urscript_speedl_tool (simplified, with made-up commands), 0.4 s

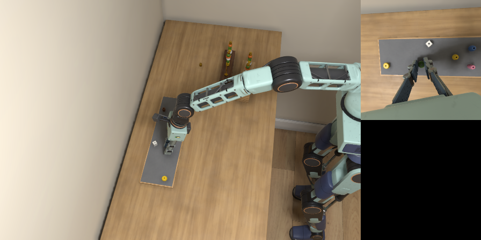R -98 1426 840, -27 96 -2, -6 0 100, 20. Base. Camera 1468, -3 83 56, 100 3 0

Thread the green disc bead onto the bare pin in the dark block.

speedl(in_tool([-0.075, 0.140, -0.102, -0.05, 0.00, 0.20]), a=5)
rq_move(220)
set_base([0.000, 0.000, 0.000])
